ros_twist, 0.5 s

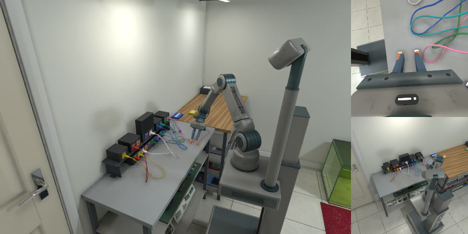R 430 -219 41, 10 61 -79, 98 -17 -1, 27. Base. Camera 70 1116 848, 33 -85 -42, -93 -36 0

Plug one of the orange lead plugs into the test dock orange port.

twist: {linear: {x: -0.051, y: 0.012, z: -0.043}, angular: {x: 0.00, y: 0.00, z: 0.04}}
gripper: {position: 0.027}
cmd_vel: {linear: {x: 0.000, y: 0.000}, angular: {z: 0.000}}
